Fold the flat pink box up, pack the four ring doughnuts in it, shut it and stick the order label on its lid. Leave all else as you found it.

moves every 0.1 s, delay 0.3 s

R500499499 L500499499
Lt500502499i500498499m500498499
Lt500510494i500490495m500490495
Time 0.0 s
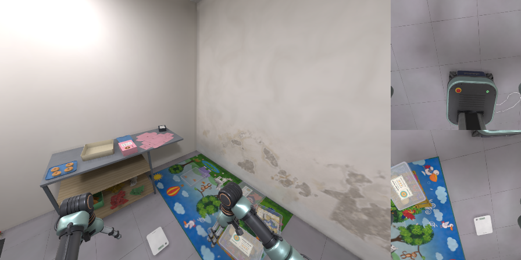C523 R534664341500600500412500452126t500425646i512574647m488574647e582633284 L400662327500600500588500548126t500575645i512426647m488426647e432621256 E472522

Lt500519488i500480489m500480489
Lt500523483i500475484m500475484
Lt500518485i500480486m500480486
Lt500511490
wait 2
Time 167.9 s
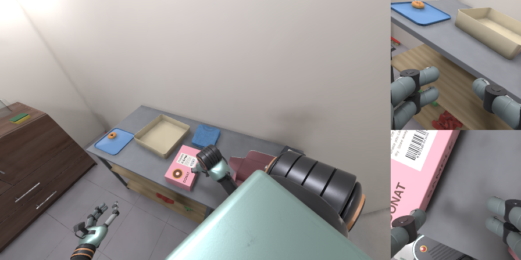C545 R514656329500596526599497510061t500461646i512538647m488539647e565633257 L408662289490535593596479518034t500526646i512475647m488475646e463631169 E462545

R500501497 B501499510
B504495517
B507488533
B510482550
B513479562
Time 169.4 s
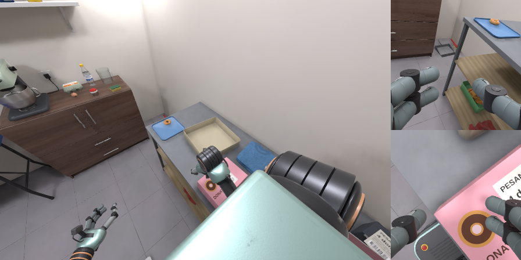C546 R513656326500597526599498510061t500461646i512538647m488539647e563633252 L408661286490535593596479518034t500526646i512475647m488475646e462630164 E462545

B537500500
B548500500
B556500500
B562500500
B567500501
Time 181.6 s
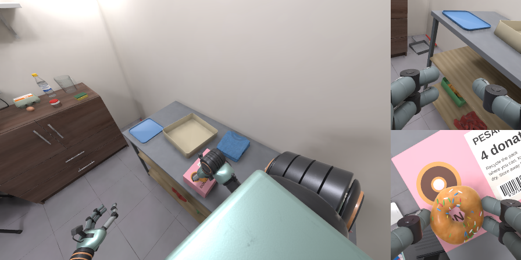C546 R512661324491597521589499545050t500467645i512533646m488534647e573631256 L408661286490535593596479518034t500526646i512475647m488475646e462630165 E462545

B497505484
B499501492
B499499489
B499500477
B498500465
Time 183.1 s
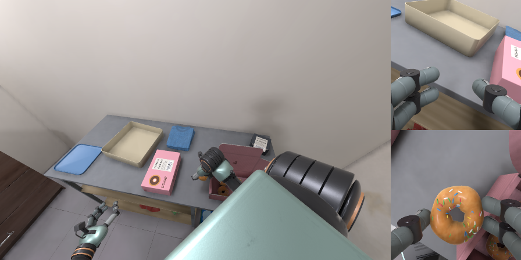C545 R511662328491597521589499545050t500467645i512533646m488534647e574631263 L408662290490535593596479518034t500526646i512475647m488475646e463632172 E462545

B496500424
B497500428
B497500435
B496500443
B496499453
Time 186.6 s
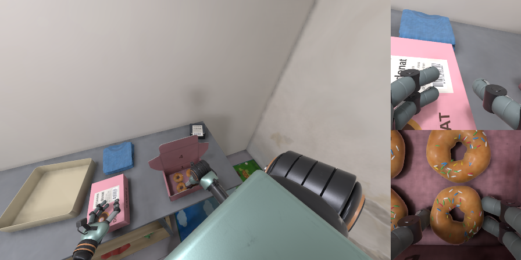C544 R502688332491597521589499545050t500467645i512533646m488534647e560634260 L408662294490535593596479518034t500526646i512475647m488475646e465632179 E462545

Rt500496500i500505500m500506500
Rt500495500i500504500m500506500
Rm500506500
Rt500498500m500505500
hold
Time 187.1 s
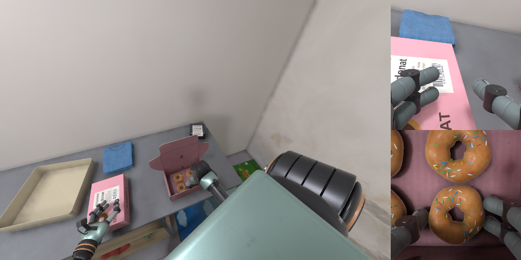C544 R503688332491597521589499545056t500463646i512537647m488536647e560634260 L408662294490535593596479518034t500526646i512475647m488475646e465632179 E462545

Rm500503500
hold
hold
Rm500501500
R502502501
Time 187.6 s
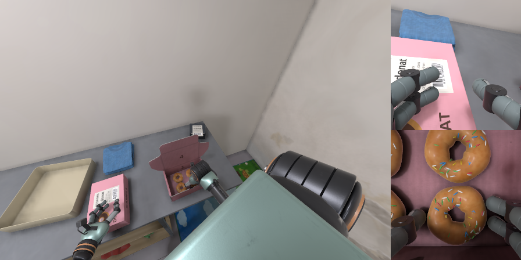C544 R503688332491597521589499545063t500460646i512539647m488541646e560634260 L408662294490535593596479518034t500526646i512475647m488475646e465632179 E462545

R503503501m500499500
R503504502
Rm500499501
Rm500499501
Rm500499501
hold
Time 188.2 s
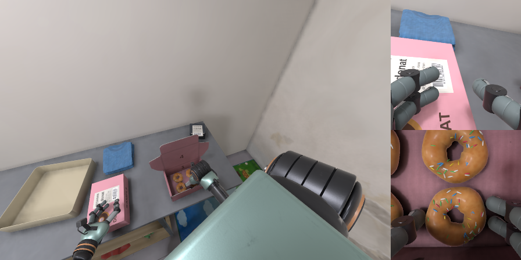C544 R503689332491597521589498545063t500460646i512539647m488541646e560634260 L408662294490535593596479518034t500526646i512475647m488475646e465632179 E462545

R502497500m500499501
R502486500
R502472501m500498500
R502462502m500499500 L502500500
R502456502
R503454503
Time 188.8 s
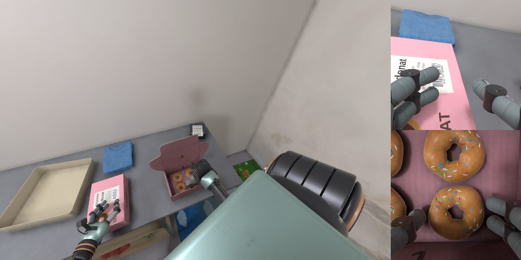C544 R503684332491597521589499545062t500460646i512539647m488540647e561634260 L408662294490535593596479518034t500526646i512475647m488475646e465632179 E462545

R503456504
R504464504t500501500i500499500m500499500
R496471505501496507500t500509500i500491500m500491500
R484478508502488517500t500512500i500488500m500488500
R478479506501482524500t500512500i500488500m500488500
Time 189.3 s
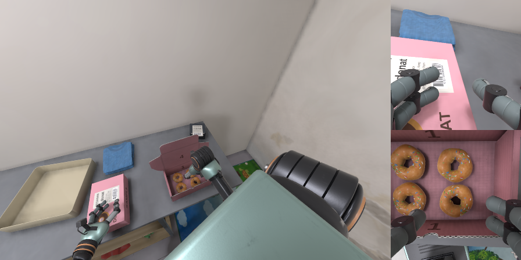C544 R503662332491597521589499545062t500460646i512539647m488539647e559635265 L408662294490535593596479518034t500526646i512475647m488475646e465632179 E462545

R477474499498480527500t500502500i500499500m500498500
R480467491494481527500t500505499i500496499m500495499
R485462485491482525500t500504500i500496500m500495500
R492469486491487518500t500504499i500497499m500497499
R500485493495494509500t500505499i500496500m500496499
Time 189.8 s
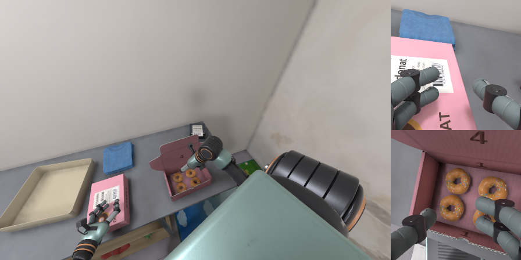C544 R491647332456589513572526564041t500471646i512528647m488529647e576631281 L408662294490535593596479518034t500526646i512475647m488475646e465632179 E462545

R503497499t500501500i500499500m500499500
Rt500504500i500497500m500496500
Rt500499501i500501501m500501501
Rt500503500i500498500m500498500 B499498495
Rt500498500i500499500m500501500 B497492482
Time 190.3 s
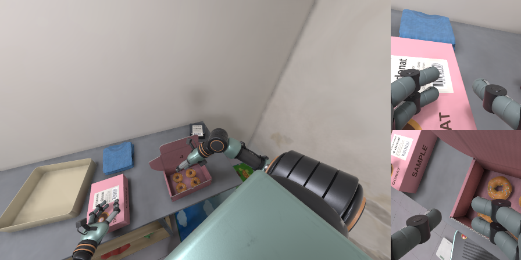C544 R486637327438579497555545570031t500476645i512524646m488524646e594617298 L408662294490535593596479518034t500526646i512475647m488475646e464632179 E462545

Ri500499500 B493483463
B490476447
B487471437
B487469432
B487470434
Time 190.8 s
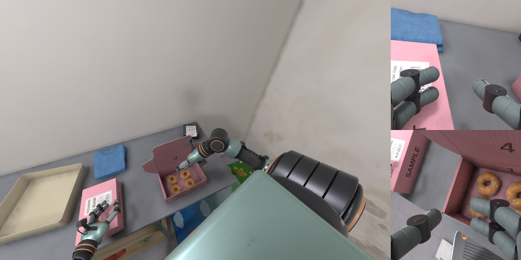C544 R487637327439579498555545570030t500476645i512523646m488523647e593617300 L409662294490535593596478518034t500526646i512475647m488475646e466632178 E462545

B489475442
B491481457
B495488475
hold
hold
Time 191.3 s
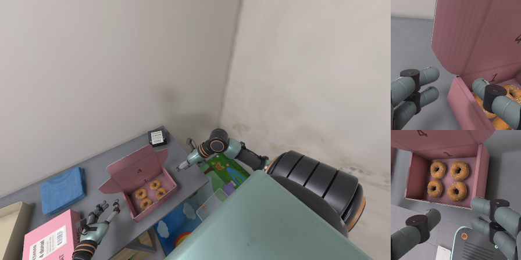C545 R486637325438578497555546570031t500476645i512523647m488523647e590617297 L407662293490535593596479518034t500526646i512475647m488475646e463632175 E462545

R496503503
hold
R502501502
R504501501
hold
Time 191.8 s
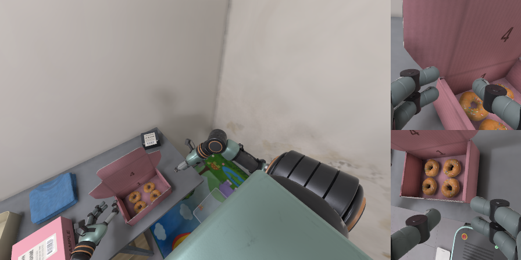C545 R484637325438578498555545570031t500476645i512523647m488523647e588621294 L406662293490535593596479518034t500526646i512475647m488475646e460633177 E462545

hold
R500502502
hold
E501500
E516502
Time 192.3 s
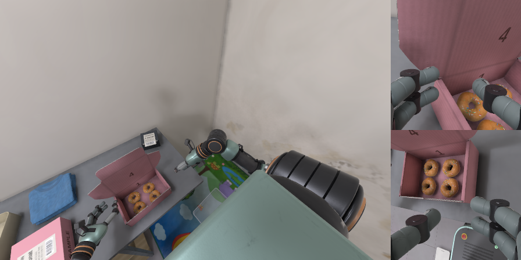C545 R483637325438578498555545570031t500476645i512523647m488523647e586622294 L405662293490535593596479518034t500526646i512475647m488475646e459633177 E462545

E545506
E580511
E607514
E617515
E608514
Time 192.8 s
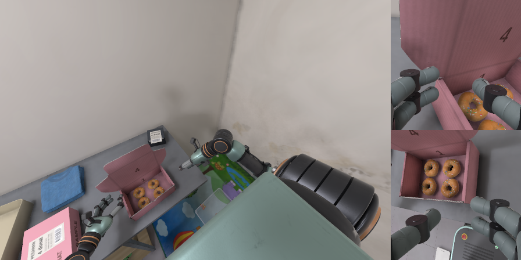C545 R493637327438578503561545565031t500476645i512523647m488523647e591622285 L412662301499535594597479509034t500526646i512475647m488475646e455632181 E467546

E580511
hold
hold
hold
hold
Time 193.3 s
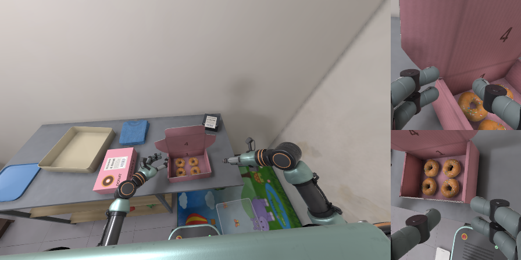C550 R542635318448578534585545526031t500476645i512523647m488523647e607620233 L460660337546535582589479459034t500526646i512475647m488475646e437631211 E498550

hold
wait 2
R502495524507490497500 L502503500500499500500t500497499i500501500
R500487547514480495500 L503505499t500496499i500503500m500502500
R495481558518473493500 L503508500500498500500t500498500i500501500m500501500
R490478556519470492500 L503508501500498500500t500497500i500502500m500502500
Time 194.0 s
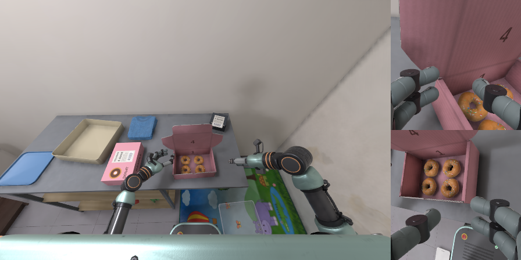C550 R546635317450579536586545523031t500476645i512523647m488523647e607620229 L465660339550535580587479455034t500526646i512475647m488475646e436631214 E500550

R484475549520468492500 L503506499500498500500t500501500i500501500
R480474543520466492500 L504505497500498500500t500501500i500501500
R476477537519464492500 L504505498500498500500i500499500
R473480533518464492500 L504506499500498500500i500499500
R468485529516464492500 L503507499500498500500
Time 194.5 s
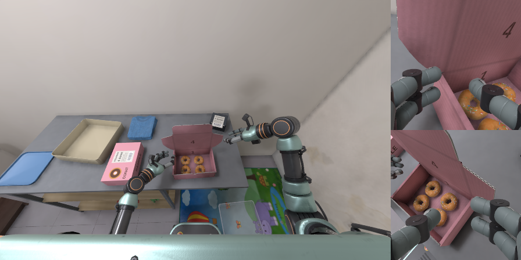C550 R540623344441573533565519574031t500476645i512523647m488523647e589627257 L466663338547535581588479458029t500523645i512477647m488477646e439631212 E500550

R467490524514466493500 L503506499
R477496514509477496500 L502504499499499500500
R492500505
hold
R504501500500500500500
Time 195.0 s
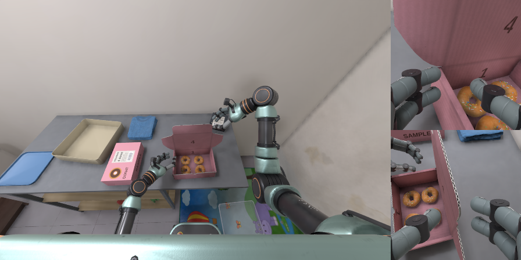C550 R524614358435574514509489599031t500476645i512523647m488523647e567618283 L467665337545534583589479461030t500524645i512477647m488477646e443630211 E500550

hold
L501502501
hold
hold
R502502501
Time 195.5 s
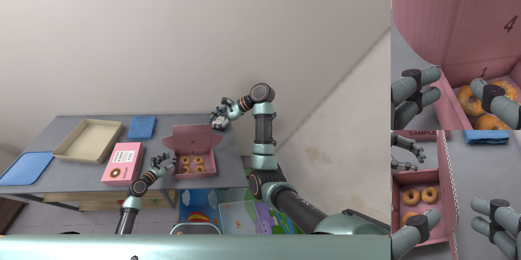C550 R523614358435575513505488599031t500476645i512523647m488523647e564617286 L467665337544535583590479461030t500524645i512477647m488477646e443630211 E500550

R502502502
hold
R502502502
hold
hold
R494509501501501501500t500501500i500499500m500499500 L503517506t500499500i500501500
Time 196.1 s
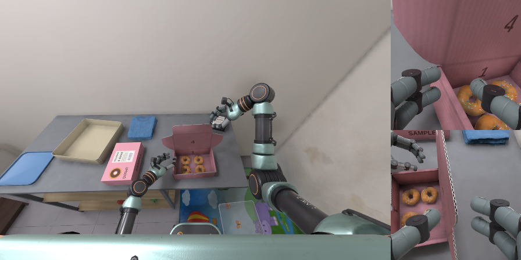C550 R523614359435575513505488599031t500476645i512523647m488523647e564617286 L467665337544535583590479461030t500524645i512477647m488477646e443630211 E500550

R487518501t500504499i500496499m500496499 L506531512501501501500t500495499i500504499m500503500
R483523501501501500500t500504500i500495500m500495500 L506533513t500499500i500501500m500499500
R483520502t500504500 L505526509t500497499i500503499m500502499
R490513501t500500501i500499500m500499500 L503515504t500499501i500502501m500502501
R497506500t500504499i500497499m500497499 L502506502t500499500i500501500m500501500
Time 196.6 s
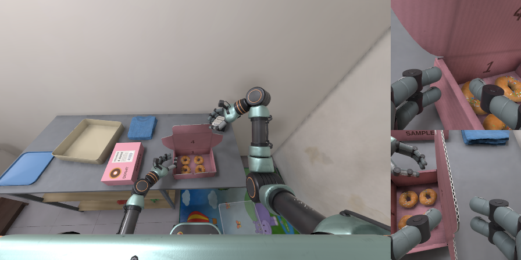C550 R520619359434574514506487599027t500478645i512521646m488522646e562618284 L468673340545534583589479460026t500521645i512478646m488478646e444631214 E500550

R502502500t500501500i500499500m500499500 Lt500496499i500503499m500503499
Rt500504499i500497500m500497500 Lt500494498i500504499m500505499
Rt500503501i500497501m500497501 Lt500492498i500505499m500506499
Rt500503501i500496501m500496501 Li500505499
Rt500503501i500496500m500496500 Lt500495499i500504499m500504499
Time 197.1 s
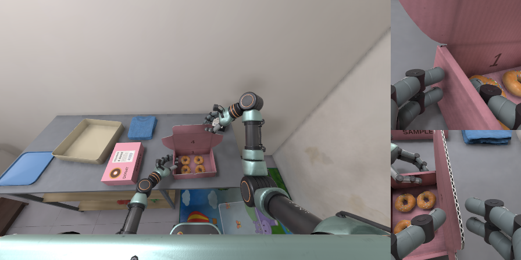C550 R516623359435574515507486599020t500481645i512517646m488518646e557620282 L469678341545535583589480460021t500519645i512481646m488480646e445632218 E500550

Rt500505500i500494500m500495500 Lt500498500i500503500m500502500
Rt500505500i500494500m500494500
Rt500505500i500495500m500495500 Lm500502500
Rt500505500i500494500m500494500 Lt500497499i500503499
Rt500505500i500495500m500494500 L501502501t500496499i500504499m500503499
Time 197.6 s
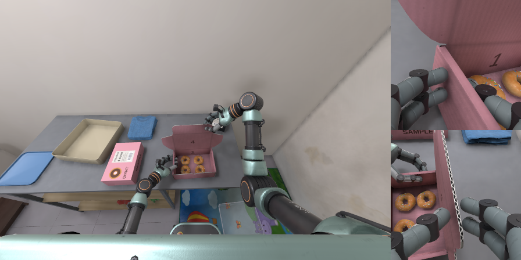C550 R516623359435574515507486599009t500487646i512512647m488513647e557620282 L469678341544535583590480460013t500514644i512484646m488484646e445632218 E500550

Rt500501499i500498499m500499499 L501505501t500495499m500504499
Rt500504498i500497498m500497498 L501508501t500494498i500505498
Rt500507496i500494497m500495497 L501510501m500504499
Rt500509496i500493497m500494497 L501512500i500505499m500504499
L501512500
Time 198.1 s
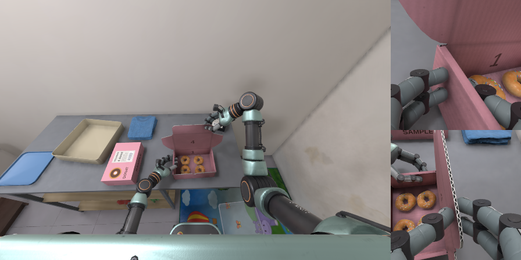C550 R516623359435574515507486599001t500490646i512508647m488508647e557620282 L469678341544534583590480461012t500514644i512485646m488485646e445632218 E500550

Rt500509496 Lm500504499
hold
hold
hold
hold
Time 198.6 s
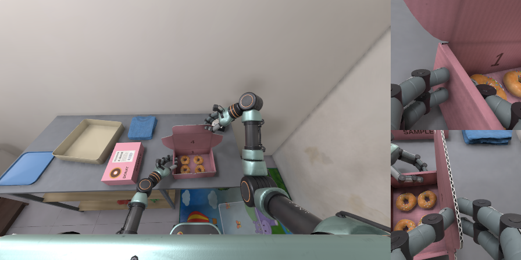C550 R516623359435574515507486599000t500491645i512507647m488507646e556620282 L469679342544535583590478462011t500514644i512486646m488486645e445632220 E500550

R501502504
hold
R501501504
hold
hold
R502504502508498502500t500511495i500491496m500492497
